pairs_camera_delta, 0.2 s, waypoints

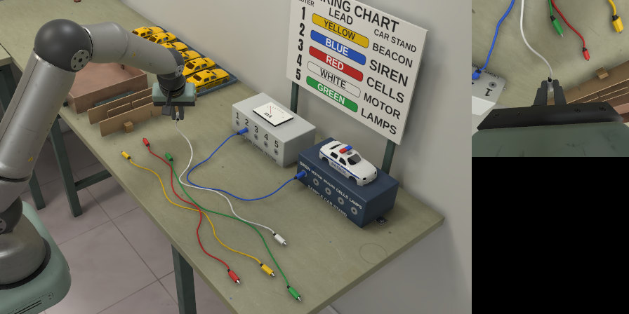R -165 -120 1474, 0 49 87, -100 0 0, 12. Camera 919, 0 -78 -62

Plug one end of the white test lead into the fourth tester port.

position x=+38 y=+12 z=-14 rotation rx=+0.0 ry=+7.1 rz=+5.6 grip=-12
